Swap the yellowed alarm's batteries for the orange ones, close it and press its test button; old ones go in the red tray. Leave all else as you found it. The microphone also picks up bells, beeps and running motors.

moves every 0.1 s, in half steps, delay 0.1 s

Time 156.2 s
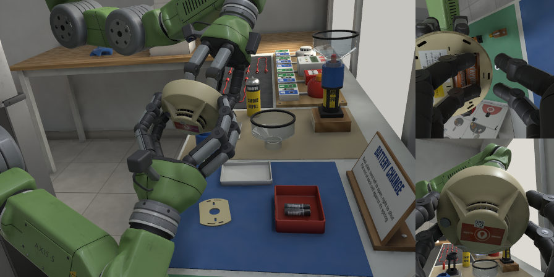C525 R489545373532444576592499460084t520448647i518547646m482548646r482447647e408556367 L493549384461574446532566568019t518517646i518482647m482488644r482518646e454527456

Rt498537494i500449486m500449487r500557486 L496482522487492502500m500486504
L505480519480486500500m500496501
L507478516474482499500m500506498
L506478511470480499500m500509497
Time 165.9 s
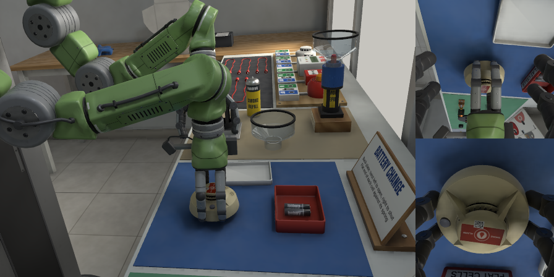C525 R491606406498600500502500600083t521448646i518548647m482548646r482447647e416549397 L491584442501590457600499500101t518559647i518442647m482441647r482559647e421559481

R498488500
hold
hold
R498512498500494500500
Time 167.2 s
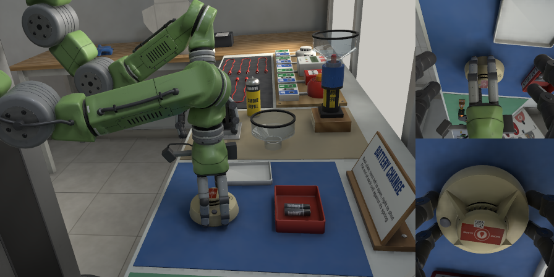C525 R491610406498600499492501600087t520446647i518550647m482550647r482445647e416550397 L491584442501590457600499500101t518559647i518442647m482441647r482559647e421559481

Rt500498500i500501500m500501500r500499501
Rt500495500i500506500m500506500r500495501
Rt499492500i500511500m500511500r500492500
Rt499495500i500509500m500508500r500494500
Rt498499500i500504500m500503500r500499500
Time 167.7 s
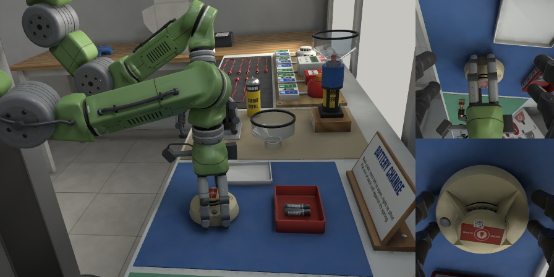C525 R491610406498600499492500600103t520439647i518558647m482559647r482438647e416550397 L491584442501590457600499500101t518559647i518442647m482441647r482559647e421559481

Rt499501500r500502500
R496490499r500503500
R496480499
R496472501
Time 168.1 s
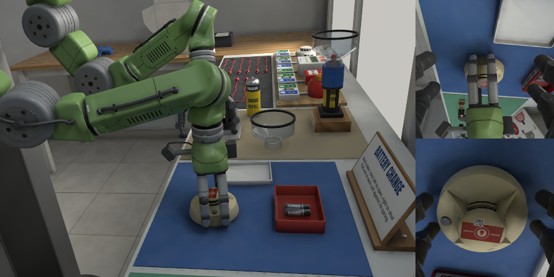C525 R491609406498600499492500600105t519439647i518560647m482560647r482439647e416550397 L491584442501590457600499500101t518559647i518442647m482441647r482559647e421559481

R493470505499498504500
R490474510499498508500
R485480518500500510500
R482484521500500512500
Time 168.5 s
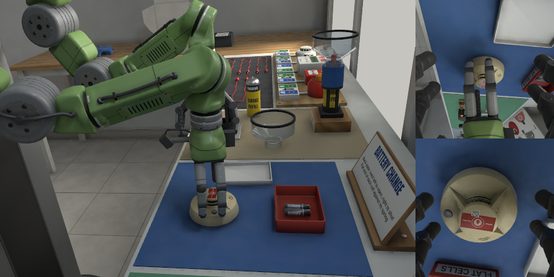C525 R490603408495600499492501600105t519439647i518560647m482560647r482440647e417548397 L491584442501590457600499500101t518559647i518442647m482441647r482559647e421559481

R482488519499500514500
R485498514500500510500
R491506506
R496510501500500502500
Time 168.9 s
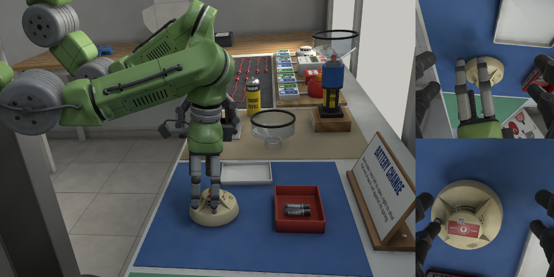C525 R486602412487599499492500600105t519439647i518560647m482560647r482440647e419545399 L491584442501590457600499500101t518559647i518442647m482441647r482559647e421559481

R498508500
R498508500
R498508500
Rr500501500
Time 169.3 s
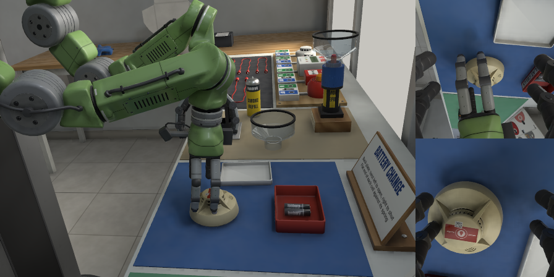C525 R486604412486599498492501600105t519439647i518560647m482560647r482439647e419545399 L491584442501590457600499500101t518559647i518442647m482441647r482559647e421559481

hold
Rr500502500
Ri500500499
hold
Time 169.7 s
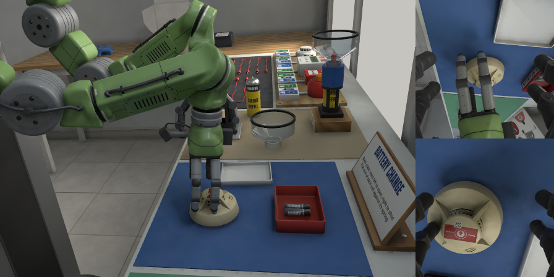C525 R486604412486599498492501600105t519439647i518560647m482560647r482439646e419545399 L491584442501590457600499500101t518559647i518442647m482441647r482559647e421559481

Rr500503500
R496498497
R496494497
R496484499r500503501
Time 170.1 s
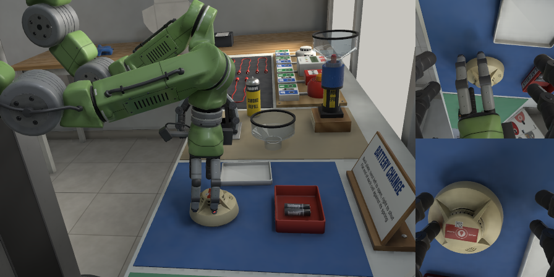C525 R486603412486599498492501600105t519439647i518560646m482560647r482440646e419545399 L491584442501590457600499500101t518559647i518442647m482441647r482559647e421559481

R496474499r500502501
R497454491501500496500r500499501
R497436485502500490500
R493430481500500488500r500499500
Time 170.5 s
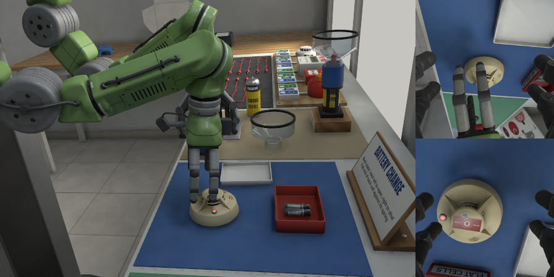C525 R486596411489599499492500600105t519439647i518560646m482560647r482441647e418544399 L491584442501590457600499500101t518559647i518442647m482441647r482559647e421559481

R494432477500500488500
R496446479502500490500
R497462485501500494500
R497480493499500496500
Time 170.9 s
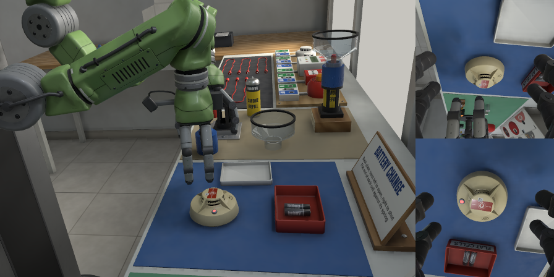C525 R486583406497600500492500600105t519439647i518560646m482560647r482440647e414541397 L491584442501590457600499500101t518559647i518442647m482441647r482559647e421559481

hold
hold
hold
hold
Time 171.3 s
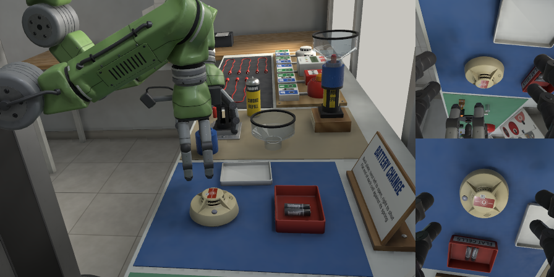C525 R486581406499600499492501600105t519439647i518560646m482560647r482440647e413541396 L491584442501590457600499500101t518559647i518442647m482441647r482559647e421559481

hold
hold
R498498500
hold
hold
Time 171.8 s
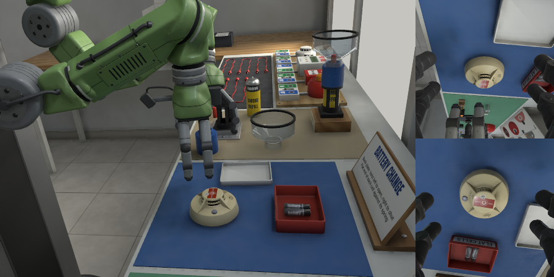C525 R486581406499600499492501600105t519439647i518560646m482560647r482440647e413541397 L491584442501590457600499500101t518559647i518442647m482441647r482559647e421559481

hold
hold
hold
hold
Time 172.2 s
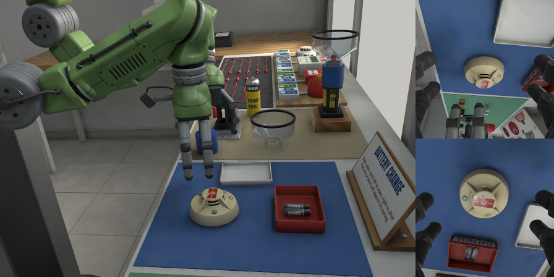C525 R486581406499600499492501600105t519439647i518560646m482560647r482440647e413541397 L491584442501590457600499500101t518559647i518442647m482441647r482559647e421559481

hold
hold
hold
hold
hold
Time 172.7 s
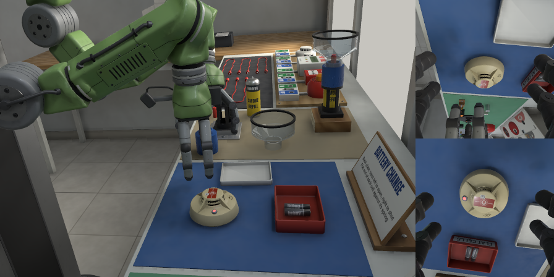C525 R486581406499600499492501600105t519439647i518560646m482560647r482440647e413541397 L491584442501590457600499500101t518559647i518442647m482441647r482559647e421559481

hold
hold
hold
hold
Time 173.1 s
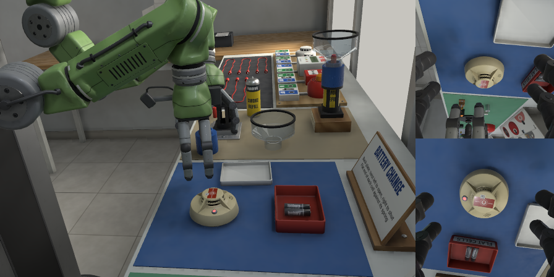C525 R486581406499600499492501600105t519439647i518560646m482560647r482440647e413541397 L491584442501590457600499500101t518559647i518442647m482441647r482559647e421559481

done
